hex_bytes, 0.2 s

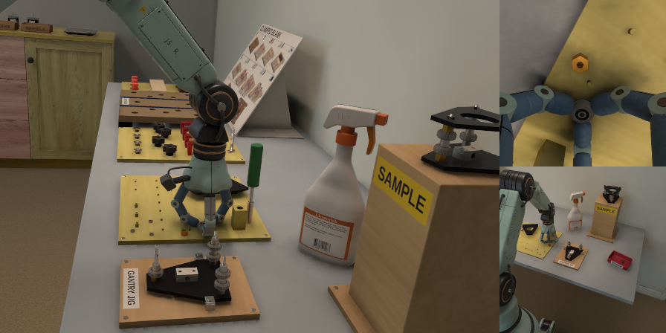R -45 442 837, 0 100 0, -25 0 97, 18, tips 0 -18 132, 15 8 132, -15 8 132. Base. Camera 440, 3 34 94, 99 -10 0

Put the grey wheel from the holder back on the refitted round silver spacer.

8008007E5800800800F97800800800800800800800800800800800800
